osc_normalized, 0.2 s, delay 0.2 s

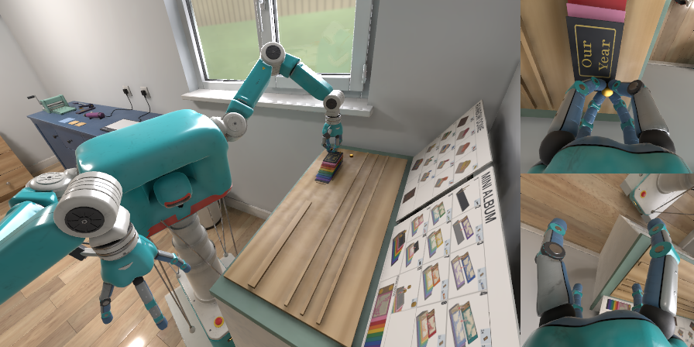R 456 -163 208, -1 -1 -100, 0 100 -1, 126, tips 0 -73 123, 72 0 123, 0 72 123, -72 0 123. L 209 652 68, -1 0 -100, -33 -94 0, 10, tips 0 12 123, 12 0 123, 0 -12 123, -12 0 123. Base. Camera 814 -109 611, -70 44 -56, 60 79 -13

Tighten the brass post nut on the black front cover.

[0.000, 0.000, 0.000, 0.000, 0.000, 0.000, -1.00, 0.000, 0.000, 0.000, 0.000, 0.000, 0.000, 0.000, 0.000, 0.000, 0.000, 0.000, 0.000, 0.001, 0.000, -0.001, -0.001, -0.002, -0.694, 1.00, 0.000, 0.000, 0.000, -0.001, -0.006, -0.006, 0.000, 0.000, 0.000, -0.001, -0.006, -0.005, 0.000, 0.000, 0.000]
